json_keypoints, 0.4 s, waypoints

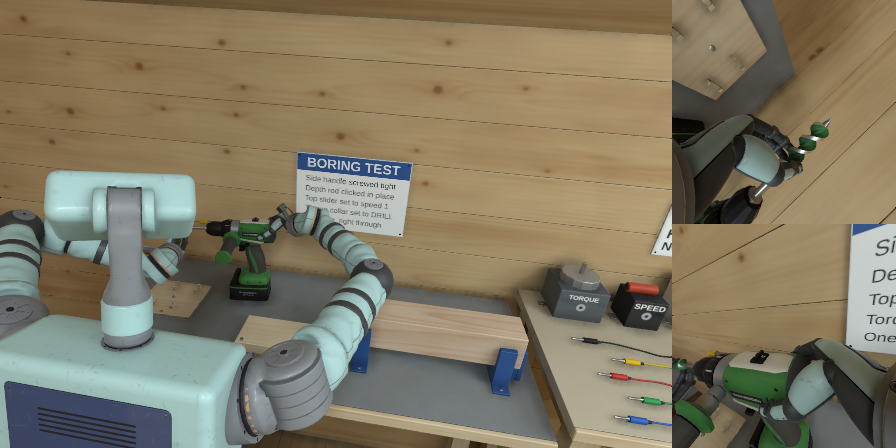R 695 11 218, -13 82 -55, 99 16 0, 53, tips 12 7 104, 17 73 105, 4 73 105. L 655 237 218, 86 13 50, -49 -8 87, 14, tips 16 -26 104, 20 -52 105, 5 -53 105. Base. Camera -345 -344 776, 89 12 -43, 16 -99 5
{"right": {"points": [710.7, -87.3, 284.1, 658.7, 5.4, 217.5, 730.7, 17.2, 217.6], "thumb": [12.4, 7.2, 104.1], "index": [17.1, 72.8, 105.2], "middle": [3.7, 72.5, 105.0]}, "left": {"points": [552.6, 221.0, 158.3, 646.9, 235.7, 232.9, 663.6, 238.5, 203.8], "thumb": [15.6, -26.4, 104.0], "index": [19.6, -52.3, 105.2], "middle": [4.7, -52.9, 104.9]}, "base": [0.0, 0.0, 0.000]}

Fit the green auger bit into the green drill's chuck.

{"right": {"points": [711.8, -83.0, 282.2, 665.7, 10.0, 215.4, 722.4, 20.4, 215.6], "thumb": [15.2, 47.8, 92.6], "index": [16.9, 47.8, 101.1], "middle": [4.9, 58.1, 102.3]}, "left": {"points": [552.8, 218.6, 158.7, 650.5, 234.4, 227.4, 660.7, 235.8, 209.3], "thumb": [17.6, -60.4, 86.0], "index": [16.4, -29.1, 93.8], "middle": [4.2, -41.0, 99.5]}}
